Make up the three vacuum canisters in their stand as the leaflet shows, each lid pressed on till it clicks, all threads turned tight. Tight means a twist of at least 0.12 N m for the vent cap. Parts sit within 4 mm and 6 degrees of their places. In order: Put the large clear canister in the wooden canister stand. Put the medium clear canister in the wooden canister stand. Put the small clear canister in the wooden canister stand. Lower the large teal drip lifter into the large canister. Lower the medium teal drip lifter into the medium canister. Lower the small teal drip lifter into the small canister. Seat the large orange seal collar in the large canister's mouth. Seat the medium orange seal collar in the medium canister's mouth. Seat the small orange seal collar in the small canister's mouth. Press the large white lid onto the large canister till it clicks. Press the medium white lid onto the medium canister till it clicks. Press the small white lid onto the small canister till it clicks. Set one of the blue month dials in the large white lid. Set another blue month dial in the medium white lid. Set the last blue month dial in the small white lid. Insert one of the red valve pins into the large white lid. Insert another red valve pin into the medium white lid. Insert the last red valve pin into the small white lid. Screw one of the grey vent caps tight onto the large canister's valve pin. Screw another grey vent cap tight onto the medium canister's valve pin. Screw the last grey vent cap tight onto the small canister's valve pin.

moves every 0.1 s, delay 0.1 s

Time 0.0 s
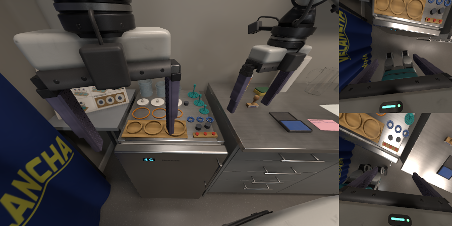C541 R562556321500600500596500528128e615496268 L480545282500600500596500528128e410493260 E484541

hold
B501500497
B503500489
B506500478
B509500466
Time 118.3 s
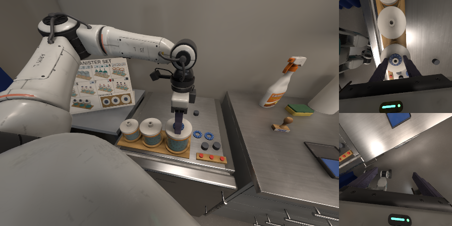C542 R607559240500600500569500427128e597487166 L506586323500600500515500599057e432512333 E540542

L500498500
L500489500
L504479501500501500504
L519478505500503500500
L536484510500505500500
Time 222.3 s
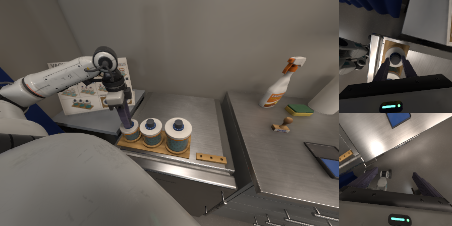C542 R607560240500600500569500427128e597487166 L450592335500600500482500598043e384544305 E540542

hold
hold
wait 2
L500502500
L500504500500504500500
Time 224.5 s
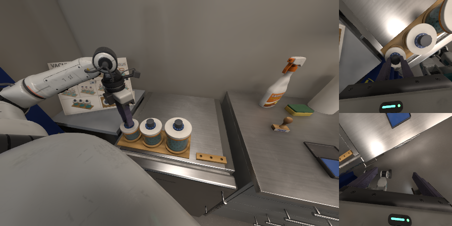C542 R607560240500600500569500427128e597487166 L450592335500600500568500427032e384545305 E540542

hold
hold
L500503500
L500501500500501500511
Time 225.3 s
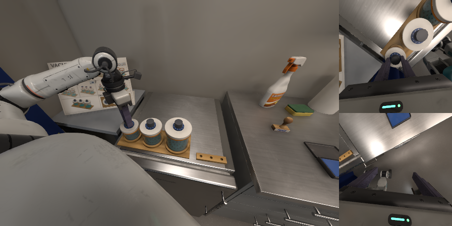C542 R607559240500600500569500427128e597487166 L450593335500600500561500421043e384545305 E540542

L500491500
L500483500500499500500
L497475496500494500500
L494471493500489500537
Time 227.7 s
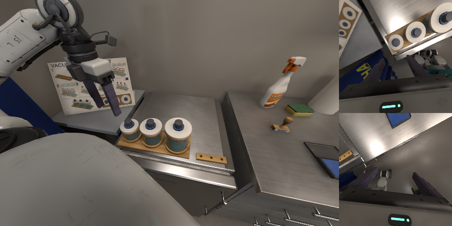C542 R607560240500600500569500427128e597487166 L442565325500600500587500450080e380531300 E540542

done
